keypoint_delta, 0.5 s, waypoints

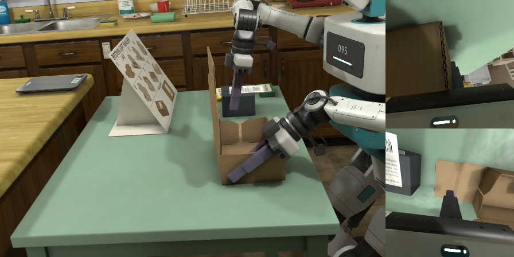R 88 477 1318, -19 98 -2, 6 -1 -100, 0. L 57 529 978, -80 60 -3, 4 0 -100, 9. Base. Camera 557, -3 38 92, 100 8 0

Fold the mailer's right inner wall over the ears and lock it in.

R478552568546503502546503502 L499517498495495508495494490 B500500500
